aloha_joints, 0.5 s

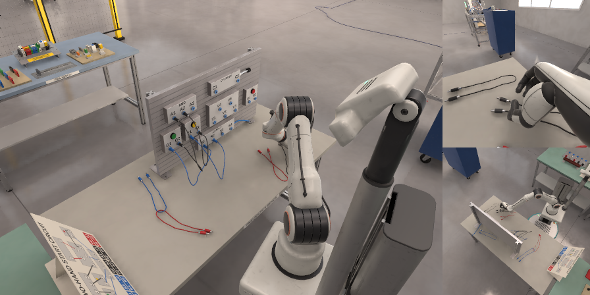R joints 56 47 93 -90 46 156, 347 -688 41, 27 -47 -84, -86 -51 0, 10, tips 25 44 154, 25 90 156, 9 62 105, -14 57 94, -30 56 85. Torso joints 531. Base. Camera -31 654 1093, 40 -67 -63, -85 -52 1
[0.983, 0.813, 1.620, -1.576, 0.808, 2.724, 0.08, 0.025, 0.044, 0.154, 0.025, 0.090, 0.156, 0.009, 0.062, 0.105, -0.014, 0.057, 0.094, -0.030, 0.056, 0.085, 0.531, 0.000, 0.000, 0.000]

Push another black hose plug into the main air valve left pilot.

[0.988, 0.963, 1.372, -1.474, 0.833, 2.569, 0.08, 0.025, 0.044, 0.154, 0.025, 0.089, 0.156, 0.009, 0.062, 0.105, -0.014, 0.057, 0.094, -0.030, 0.056, 0.084, 0.531, 0.000, 0.000, 0.000]
